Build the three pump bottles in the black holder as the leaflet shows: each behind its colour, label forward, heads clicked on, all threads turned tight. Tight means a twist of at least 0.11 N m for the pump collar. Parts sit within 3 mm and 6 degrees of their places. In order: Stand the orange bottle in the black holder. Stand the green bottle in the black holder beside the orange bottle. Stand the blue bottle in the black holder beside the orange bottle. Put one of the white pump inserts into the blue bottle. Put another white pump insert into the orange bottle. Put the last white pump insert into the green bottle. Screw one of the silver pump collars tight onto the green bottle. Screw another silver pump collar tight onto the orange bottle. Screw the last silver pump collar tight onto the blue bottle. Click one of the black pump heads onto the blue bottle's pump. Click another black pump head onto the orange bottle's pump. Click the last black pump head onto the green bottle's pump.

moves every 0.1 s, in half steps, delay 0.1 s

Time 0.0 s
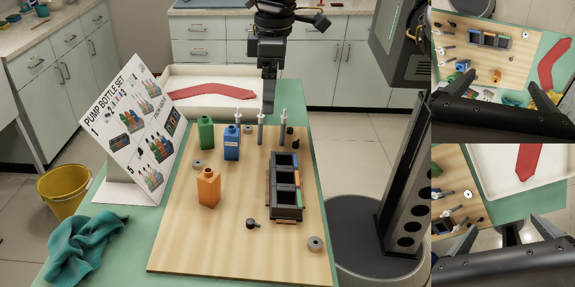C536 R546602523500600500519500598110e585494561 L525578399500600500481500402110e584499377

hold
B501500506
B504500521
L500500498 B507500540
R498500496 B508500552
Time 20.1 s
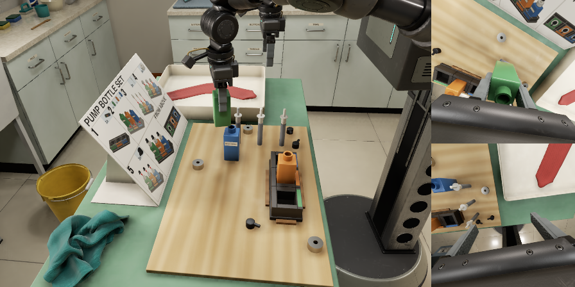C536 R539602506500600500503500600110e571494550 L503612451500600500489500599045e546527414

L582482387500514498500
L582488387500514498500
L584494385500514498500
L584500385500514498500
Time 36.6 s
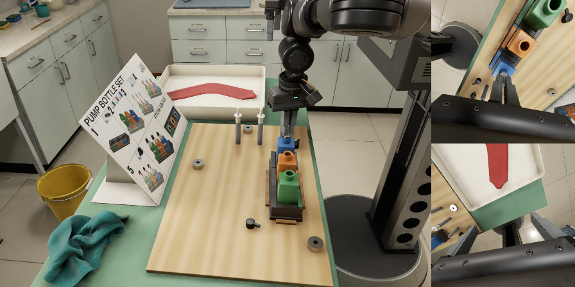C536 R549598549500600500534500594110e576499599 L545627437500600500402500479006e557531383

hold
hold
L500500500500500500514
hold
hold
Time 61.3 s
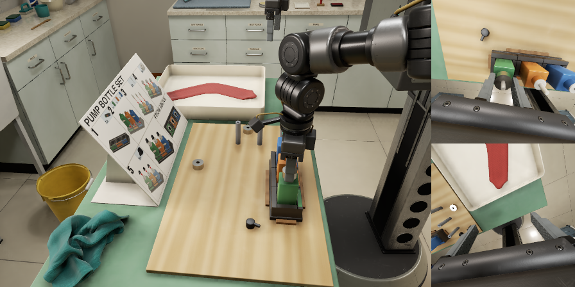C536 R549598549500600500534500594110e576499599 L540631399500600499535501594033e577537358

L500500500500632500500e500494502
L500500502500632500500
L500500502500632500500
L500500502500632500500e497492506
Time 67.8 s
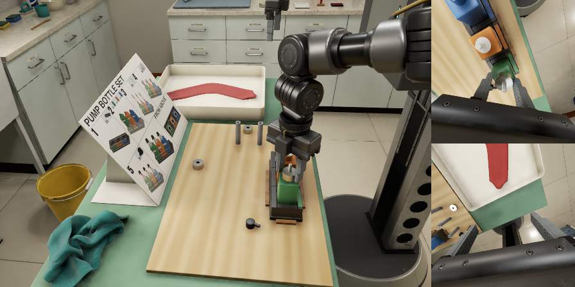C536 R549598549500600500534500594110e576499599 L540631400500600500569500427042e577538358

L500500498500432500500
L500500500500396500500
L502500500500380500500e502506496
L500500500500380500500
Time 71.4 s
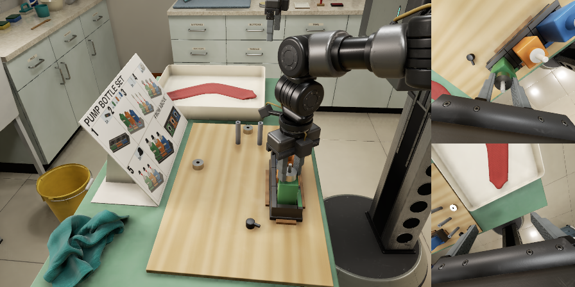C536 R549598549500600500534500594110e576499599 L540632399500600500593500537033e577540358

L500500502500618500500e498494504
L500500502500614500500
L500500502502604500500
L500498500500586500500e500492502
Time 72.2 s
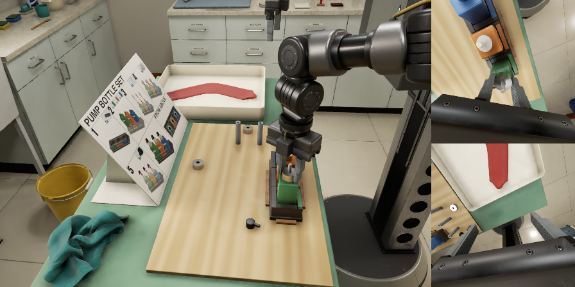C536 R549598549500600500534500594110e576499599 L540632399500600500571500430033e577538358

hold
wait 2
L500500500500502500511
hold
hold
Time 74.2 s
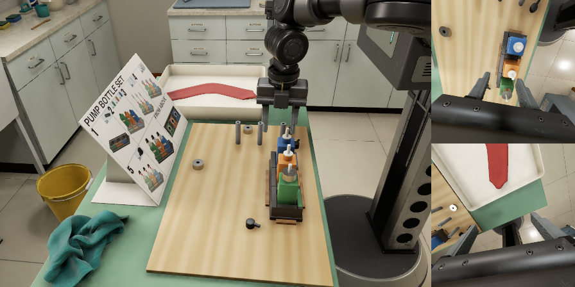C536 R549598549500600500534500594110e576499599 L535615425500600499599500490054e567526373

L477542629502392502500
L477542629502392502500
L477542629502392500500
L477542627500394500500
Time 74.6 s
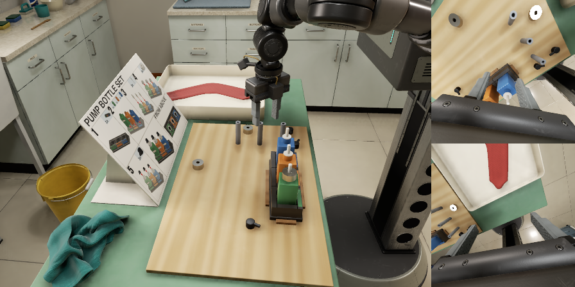C536 R550597549500600500534500594110e576499599 L531624450500600500582500557054e551530394

L477542627500394500500
L480540623500400502500e466540618
L480542615502404502500e478526615
L481548601502416502500e485530605
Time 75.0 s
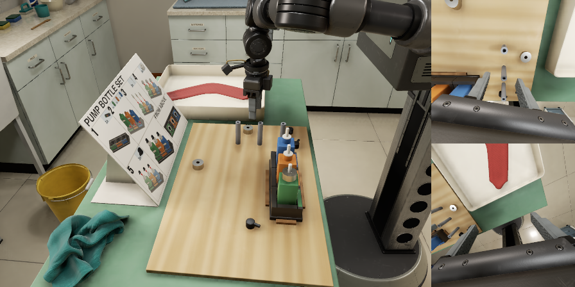C536 R549598549500600500534500594110e576499599 L526632474501600499527500596054e542539417

L485558581500432500500e489544585
L489566553500454500500
L493568532500470502500
L497556514
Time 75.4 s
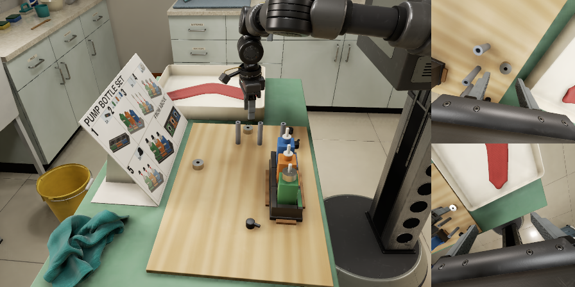C536 R549598549500600500534500594110e576499599 L524643489501600499485501599054e540547435

L500540504502494502500
L500520500
hold
hold
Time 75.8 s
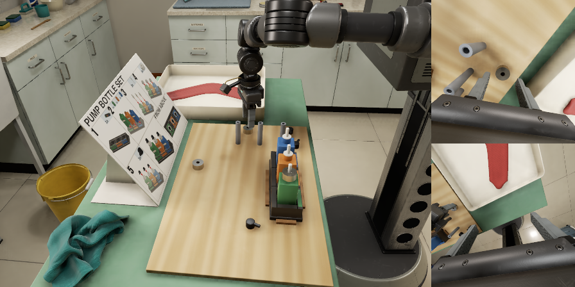C536 R549598549500600500534500594110e576499599 L523650490500600500480500598054e539554437

hold
L500522500
L500542500
L500552498
L498538500
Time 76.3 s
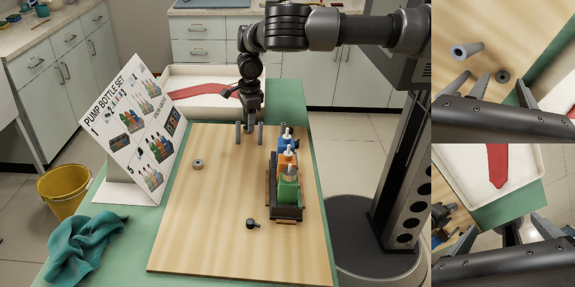C536 R550598549500600500534500594110e576499599 L523655490500600500480500598054e539557437

L500522500
hold
hold
L500500500500500500477
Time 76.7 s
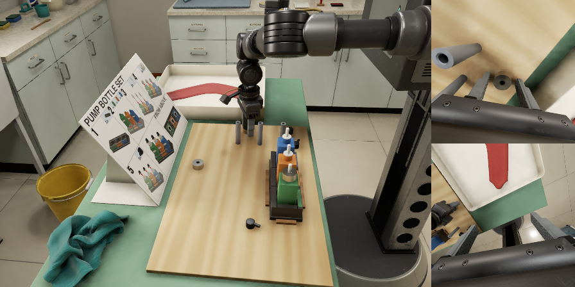C536 R549598549500600500534500594110e576499599 L523659490500600500480500598054e539560438

hold
hold
hold
L500500498500500500496
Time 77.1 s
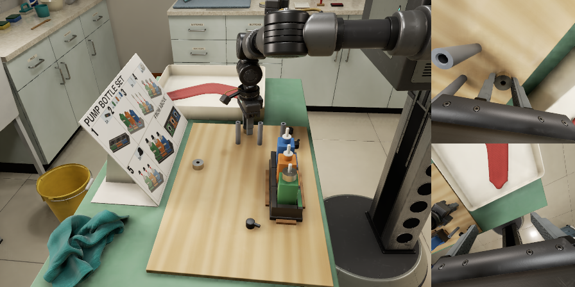C536 R549598549500600500534500594110e576499599 L523659490500600500480500598033e539561438

hold
hold
hold
L502470500500498500500
L502438496500494500500
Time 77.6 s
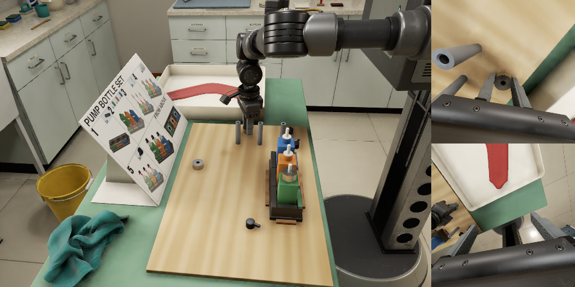C536 R549598549500600500534500594110e576499599 L523659490500600500480500598033e539561438

L506402482500480500500
L511388463498460498500e506418452
L515390439500430500500e512408433
L521410419500408498500e517420417
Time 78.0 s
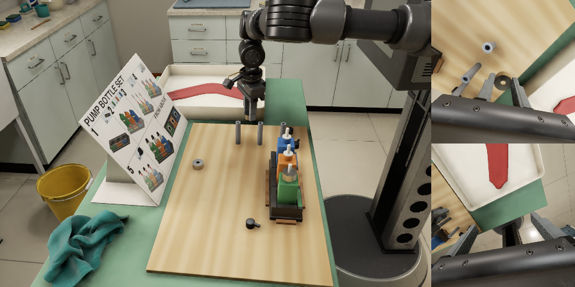C536 R549598549500600500534500594110e576499599 L524641485500600500463500593033e539550432

L526436406500394498500e522436410
L526456402500390498500e522462406
L526466402498388498500e526466408
L526470402500386498500e532466408
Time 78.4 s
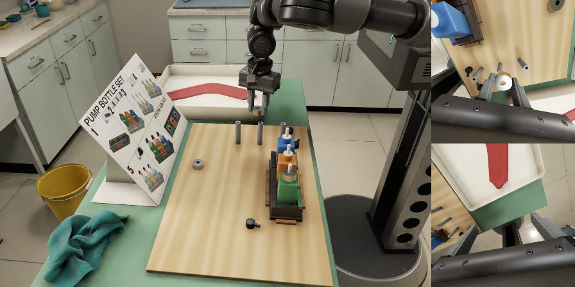C536 R549598549500600500534500594110e576499599 L529629468499600500412499547033e543537415

L526470404500388498500e538470409
L526470404500388498500e540482405
L526468402498386498500e546482406
L526468402498388500500e553470414
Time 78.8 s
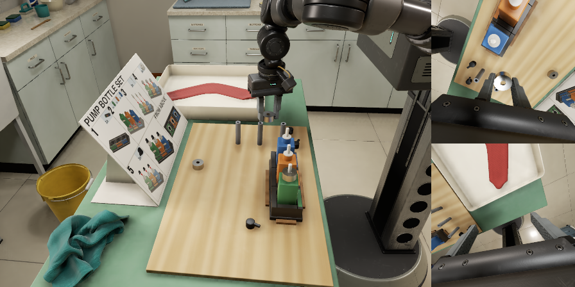C536 R550598549500600500534500594110e576499599 L534623449500600500403500474033e550531397

L526470404500388500500e559472417
L526470410500392500500e559484421
L523472418500400498500e557494425
L520480425500412498500e552500436
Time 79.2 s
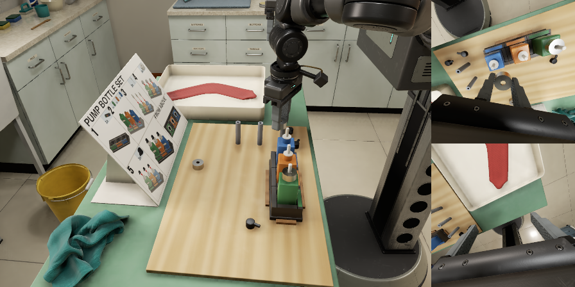C536 R550598549500600500534500594110e576499599 L539617431500600500447500415033e561527380

L515494437500428500500
L514508451498442500500
L509522471498464500500
L503526486500482500500
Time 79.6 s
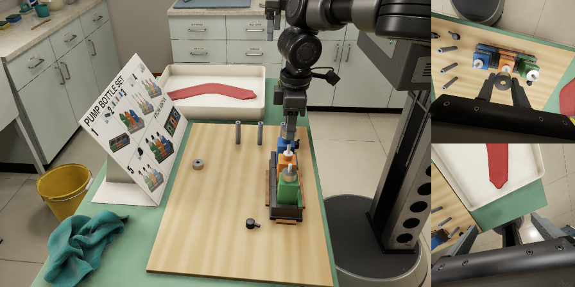C536 R550598549500600500534500594110e576499599 L542616419500600500490500400033e570528369

L500520496
hold
hold
hold
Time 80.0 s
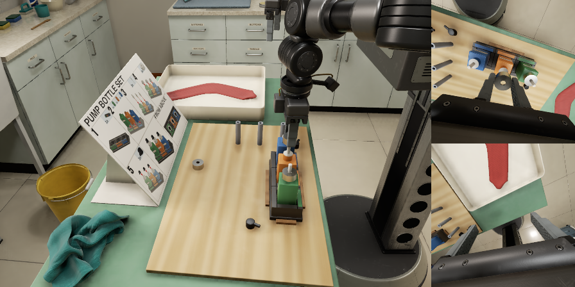C536 R549598549500600500534500594110e576499599 L543619418500600500494500400033e570531367

L500518502
L500538500
L500548500
L500542498
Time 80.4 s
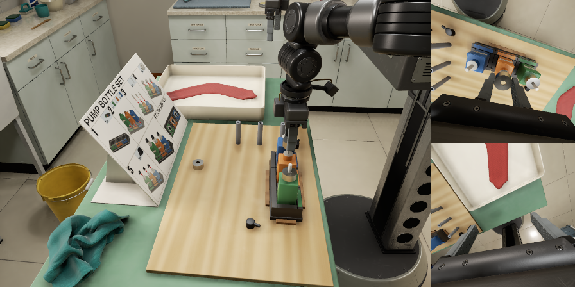C536 R550598549500600500534500594110e576499599 L543624418500600500494500400033e569533367

L500534500
L500526500
L500516502
hold
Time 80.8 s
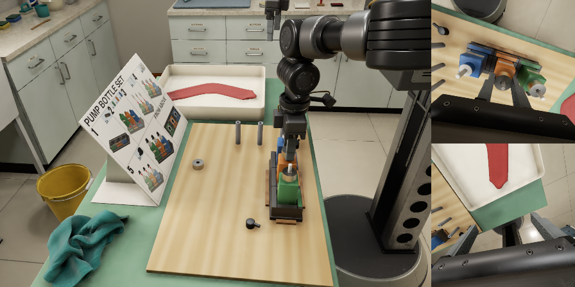C536 R550598549500600500534500594110e576499599 L542630418500600500494500400033e567538367

hold
hold
L502504500500548498500e500492502
L502504500500598500500
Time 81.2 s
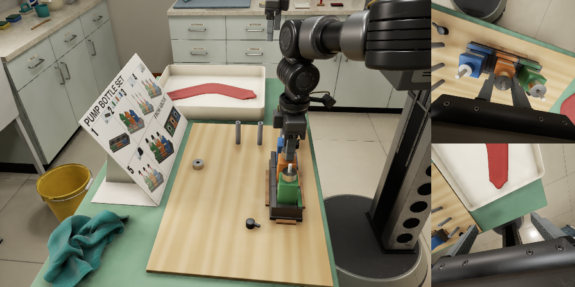C536 R550598549500600500534500594110e576499599 L542630418500600500493500400033e567538367

L502504500500628500500
L502504500500632500500e500498502
L500504500500634498500
L500504500500634500500
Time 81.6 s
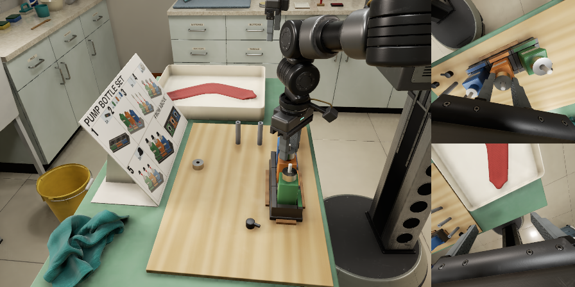C536 R550598549500600500534500594110e576499599 L542630418500600500422500437033e567537368

L502502500500634500500e500496502
L502502500500634500500
L502502500500634500500
L500502500500632500500e500496502
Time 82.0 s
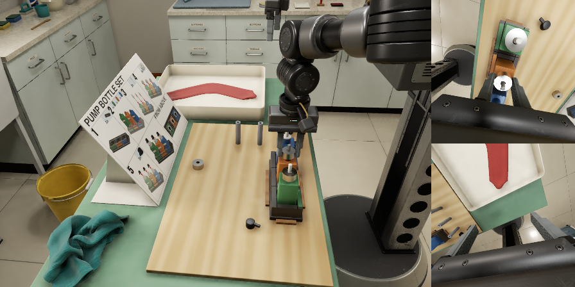C536 R549598549500600500534500594110e576499599 L542630418500600500402500521033e567536368

L500502500500632500500
L500502500500632500500
L500502500500632500500e497496506
L500502500500634500500
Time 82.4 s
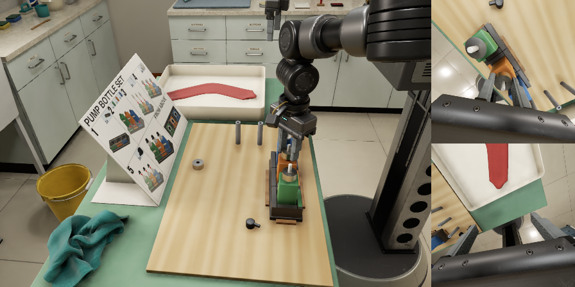C536 R550598549500600500534500594110e576499599 L542631418500600500454500589033e567535368

L500502500500632500500
L500502500500632500500e500496502
L500502500500632500500
L500502500500632500500
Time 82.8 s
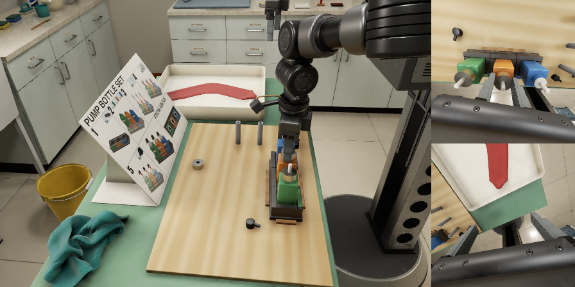C536 R550598549500600500534500594110e576499599 L542631418500600500540500592033e566534369

L500502500500632500500e500494502
L500502500500632500500
L502502500500630500500
L502502500500632500500e501514492
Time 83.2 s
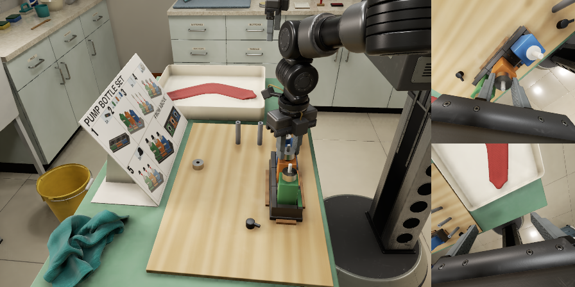C536 R550598549500600500534500594110e576499599 L542631418500600500596500528033e566533370

L502502500502632500500
L500502500500632498500
L502502500500634500500
L502502500500624500510e500496502
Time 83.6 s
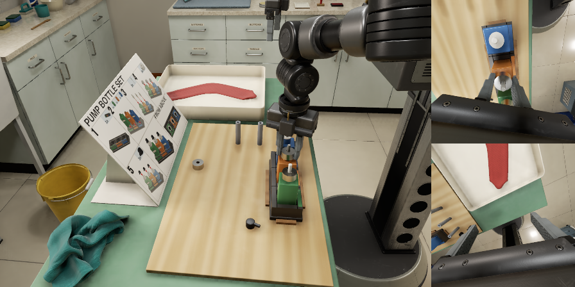C536 R550597549500600500534500594110e576499599 L542631418500600500582500443033e566535369

L502500500500582500509
L500500500500536500500
hold
L500500500500492500500
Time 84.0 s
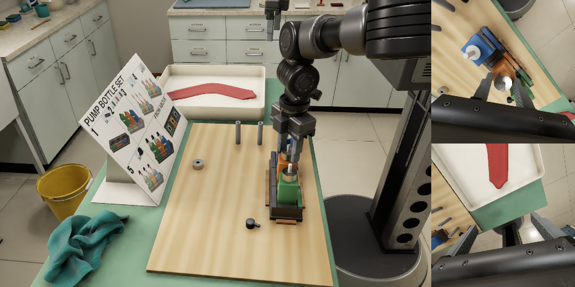C536 R549598549500600500534500594110e576499599 L543631418500600500546500411042e566535369

L500500500500450500500
L500500500500402500500
L498500500500372500500e498504502
L498500500500366500500
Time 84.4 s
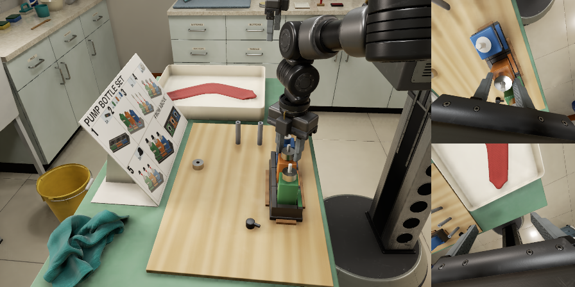C536 R550598549500600500534500594110e576499599 L542631418500600500578500438042e566535369

L500500500500368500500
L502500500500366500500e500504498
L500500500500366500500
L500500500500366500500
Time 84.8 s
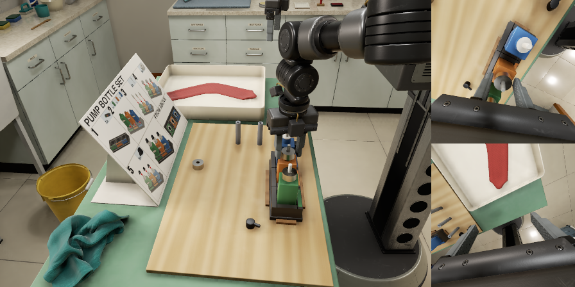C536 R549598549500600500534500594110e576499599 L542631418500600500598500522042e566536368

L500500500500366500500e500504498
L502500498500366500500
L502498500500366500500
L502500500500366500500e500502500
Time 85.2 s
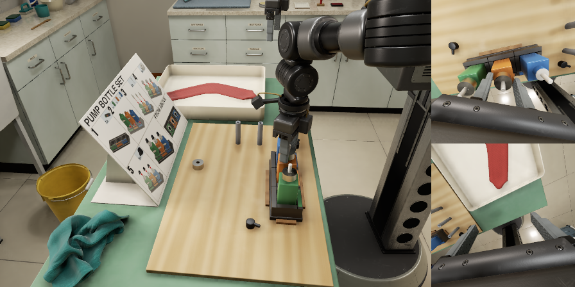C536 R549598549500600500534500594110e576499599 L542631418500600500543500590042e566537368

L500500500500368500500
L500500500500366500500
L500500500500366500500e500504498
L502500500500366500500
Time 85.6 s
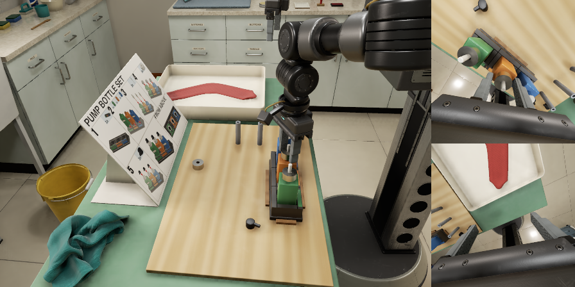C536 R549598549500600500534500594110e576499599 L542631418500600500457500590042e567538368

L502500500500366500500
L502500500500374500488e500504500
L500500500500414500500
hold
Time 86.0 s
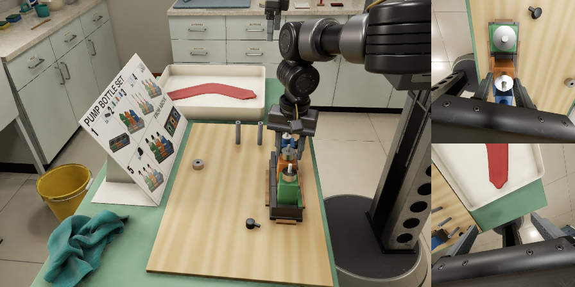C536 R550598549500600500534500594110e576499599 L543631418500600500404500527037e567539367

hold
L500500500500508500500
L500500500500550500496
L500500500500596500500
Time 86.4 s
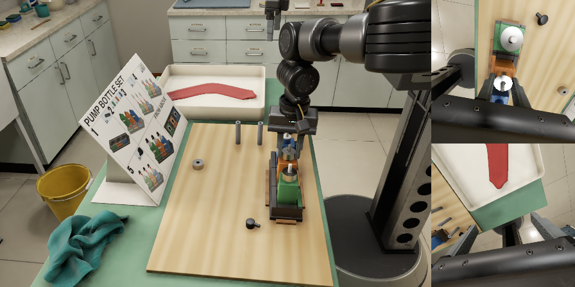C536 R549598549500600500534500594110e576499599 L543631418500600500403500523033e567539367

L500500500500626500500e500494504
L500500500500632500500
L500500500500634500500
L500500500500636500500e500496500
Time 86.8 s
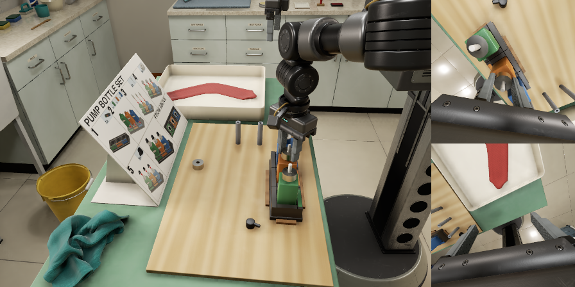C536 R549598549500600500534500594110e576499599 L542631418500600500450500587033e566538368

L500500500500634500500
L500500502502636500500
L500500502502634500500e502494500
L500500502502634500500
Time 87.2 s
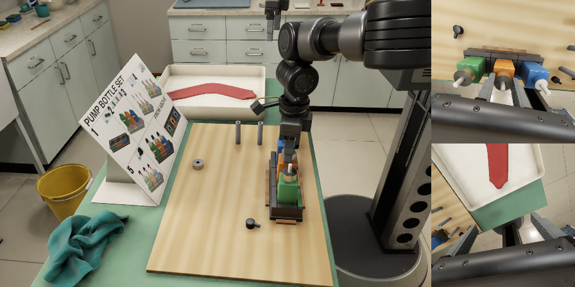C536 R549598549500600500534500594110e576499599 L542631418500600500537500593033e566538368

L500500502500634500500
L500500500500636500500e500496502
L500500500500634500500
L500500500500634500500
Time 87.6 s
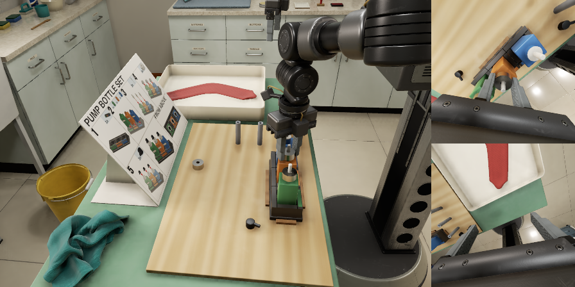C536 R549598549500600500534500594110e576499599 L542631418500600500596500529033e566537369

L502500502500634500500e500494502
L502500502500636500500
L502500502500634498500
L500500500500626498500e500494502
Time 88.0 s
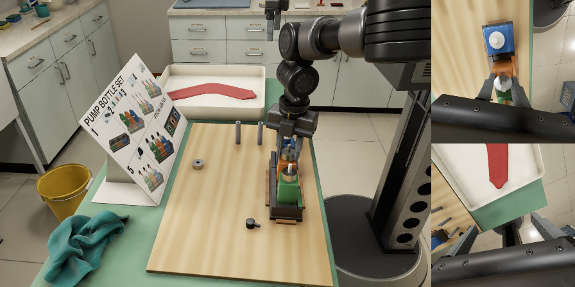C536 R549598549500600500534500594110e576499599 L542632418500600500583500444033e566536369

L500500500500584500500
L500500500500536500500
hold
hold
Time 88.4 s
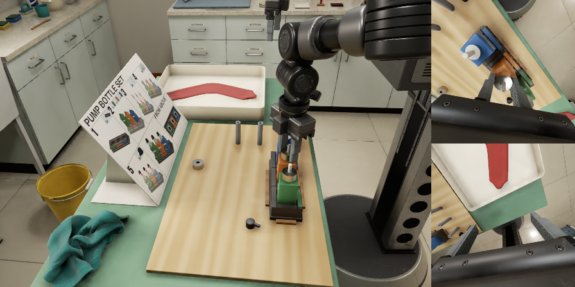C536 R550598549500600500534500594110e576499599 L542632418500600500547500412033e566535369

hold
L500500500500500500510
L500500500500500500509
hold
hold
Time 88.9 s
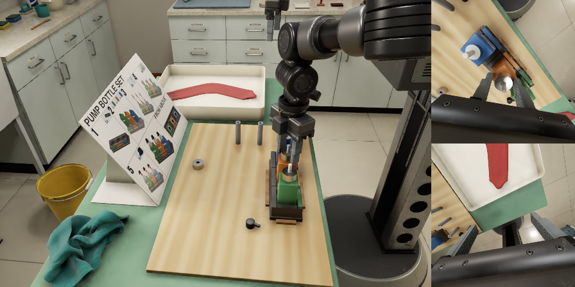C536 R550598549500600500534500594110e576499599 L542632418500600500547499412043e566535369

L500498500500476500500
L500498500500434500500
L500500500500398500500
L502500500500382500500e503502494
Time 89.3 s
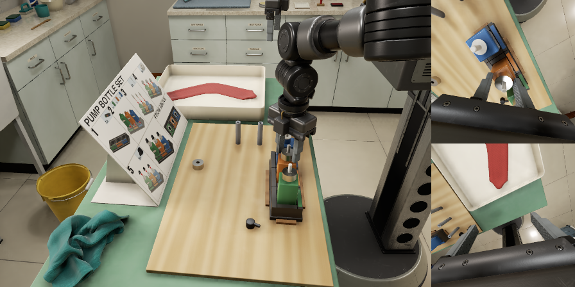C536 R549598549500600500534500594110e576499599 L542631418500600500569499427042e566535369

L500500500500378500500
L500500500500378502500
L500500500500378500500e500504498
L502500500500380500500
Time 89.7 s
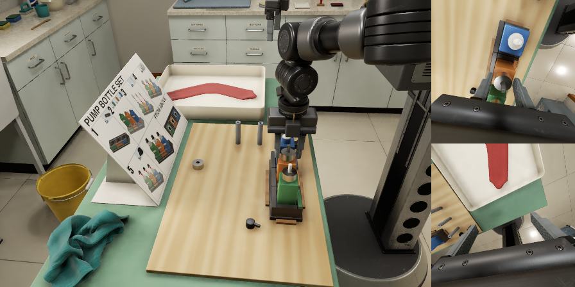C536 R549598549500600500534500594110e576499599 L542632418500600500600500500042e566536369

L500500500500380500500
L500500500500380500500e502502496
L500500498500380500500
L500498498500380500500
